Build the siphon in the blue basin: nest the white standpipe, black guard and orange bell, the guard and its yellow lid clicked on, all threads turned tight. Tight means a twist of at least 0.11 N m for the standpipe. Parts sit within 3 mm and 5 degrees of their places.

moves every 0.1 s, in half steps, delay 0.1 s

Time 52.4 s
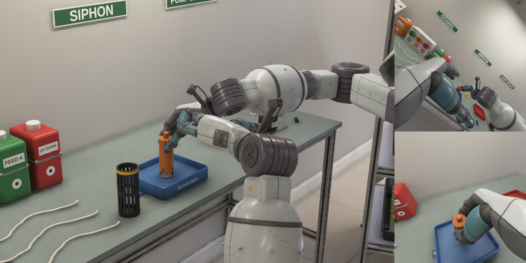C521 R481656627442581487478500598033t521529653i530582654m506583654e618620663 L517611550519523595598505479119t521514652i530370654m506370654e535702436

R500500500
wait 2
R500502500
R502506501
R502510501
R500514500
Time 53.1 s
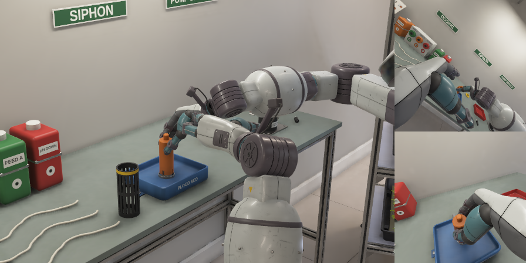C521 R481657627442581487478500598033t521529653i530582654m506583654e618621663 L517611550519523595598505479119t521514652i530370654m506370654e535702436

R500514500
R500514500
R500508500
hold
hold
Ri500485496
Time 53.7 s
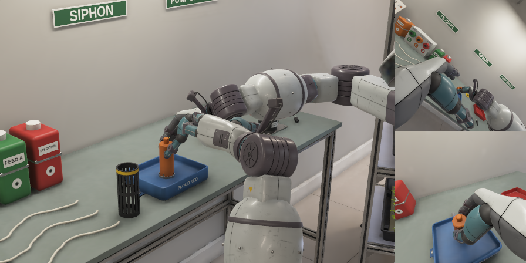C521 R481660627442581487478500598035t522528653i530583655m506584655e618622663 L517611550519523596598505479119t521514652i530370654m506370654e535702436

Rt501512498i500493499m500496499
R500502500t500499500i499500500m500500501
R500500500i499500500m500501500
Ri500501500
Rt500500499m500501500
Rt500499500i500501500m500502500
Rt500495500i500506500m500506500
Rt500492500i500512499m500511499
Rt500491500i500513499m500512499
